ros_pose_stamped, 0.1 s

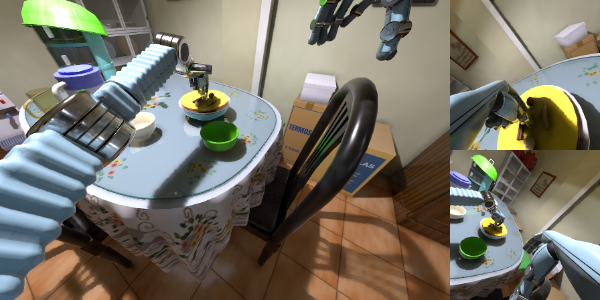R 502 -249 305, 0 0 -100, 100 0 0, 108, tips 16 23 126, 25 155 127, 7 155 127, -11 156 122, -28 156 103. L 878 -42 81, 0 0 -100, -93 38 0, 0, tips 19 -73 128, 17 -105 127, 6 -66 80, -9 -62 65, -21 -60 57. Camera 257 -15 334, 73 -13 -67, -18 -98 0
right_pose: {position: {x: 0.5018, y: -0.2494, z: 0.3051}, orientation: {x: -0.707, y: -0.707, z: 0.000, w: 0.000}}
right_gripper: {position: 0.1080}
right_thumb: {thumb_x: 0.0161, thumb_y: 0.0228, thumb_z: 0.1263}
right_index: {index_x: 0.0249, index_y: 0.1553, index_z: 0.1273}
right_middle: {middle_x: 0.0065, middle_y: 0.1551, middle_z: 0.1273}
right_ring: {ring_x: -0.0114, ring_y: 0.1558, ring_z: 0.1225}
right_little: {little_x: -0.0280, little_y: 0.1559, little_z: 0.1030}
left_pose: {position: {x: 0.8780, y: -0.0416, z: 0.0812}, orientation: {x: 0.559, y: -0.829, z: 0.000, w: 0.001}}
left_gripper: {position: 0.0000}
left_thumb: {thumb_x: 0.0186, thumb_y: -0.0733, thumb_z: 0.1277}
left_index: {index_x: 0.0167, index_y: -0.1050, index_z: 0.1272}
left_middle: {middle_x: 0.0065, middle_y: -0.0661, middle_z: 0.0801}
left_ring: {ring_x: -0.0094, ring_y: -0.0622, ring_z: 0.0647}
left_little: {little_x: -0.0206, little_y: -0.0605, little_z: 0.0566}

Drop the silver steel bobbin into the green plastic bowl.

right_pose: {position: {x: 0.5016, y: -0.2493, z: 0.3053}, orientation: {x: -0.707, y: -0.707, z: 0.000, w: 0.000}}
left_pose: {position: {x: 0.8775, y: -0.0416, z: 0.1086}, orientation: {x: 0.559, y: -0.829, z: -0.001, w: 0.001}}
left_gripper: {position: 0.0004}
left_thumb: {thumb_x: 0.0166, thumb_y: -0.0791, thumb_z: 0.1242}
left_index: {index_x: 0.0179, index_y: -0.0950, index_z: 0.1252}
left_middle: {middle_x: 0.0075, middle_y: -0.0651, middle_z: 0.0761}
left_ring: {ring_x: -0.0094, ring_y: -0.0622, ring_z: 0.0607}
left_little: {little_x: -0.0206, little_y: -0.0605, little_z: 0.0536}
